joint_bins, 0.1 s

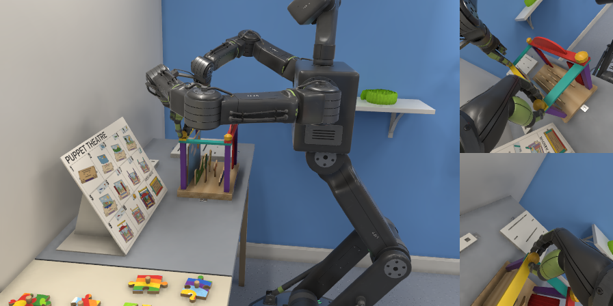R joints 116 38 -117 109 85 -105 144, 459 -253 1027, 1 0 -100, 17 -98 0, 19, tips 15 30 124, 23 63 125, 6 64 125, -10 43 56, -22 42 51. L joints 90 28 -83 85 119 -73 -52, 459 18 1027, -1 0 -100, 30 95 -1, 18, tips 15 -30 124, 24 -63 125, 7 -65 125, -10 -43 56, -22 -41 51. Torso joints 428. Base. Camera 166 1316 1413, 10 -94 -32, -99 -11 2

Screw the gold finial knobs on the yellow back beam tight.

130 120 120 114 147 127 148 9 128 128 128 128 127 127 128 128 128 128 128 128 128 128 128 128 116 129 111 133 106 98 9 128 129 129 128 128 128 128 128 128 128 128 128 128 128 128 128 128 128 128
